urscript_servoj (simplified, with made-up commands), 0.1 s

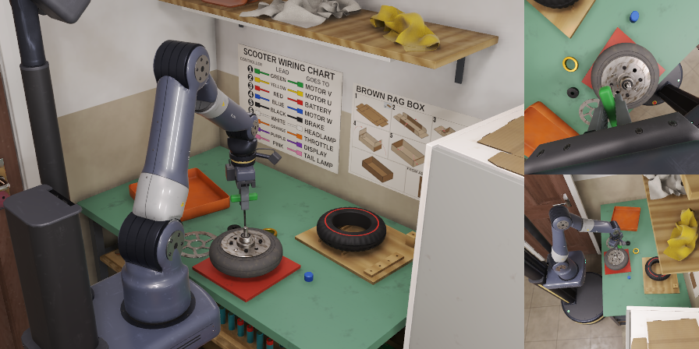R joints -19 30 97 0 53 54, 444 134 187, 0 0 -100, -57 -82 0, 15. Torso joints 552. Base. Camera -595 -1011 1060, 62 64 -45, 72 -70 -1
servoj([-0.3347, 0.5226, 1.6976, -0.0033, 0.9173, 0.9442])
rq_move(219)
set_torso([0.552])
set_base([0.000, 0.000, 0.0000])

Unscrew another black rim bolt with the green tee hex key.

servoj([-0.3309, 0.5210, 1.7012, 0.0041, 0.9126, 1.4433])
rq_move(255)
set_base([0.000, 0.000, -0.0002])
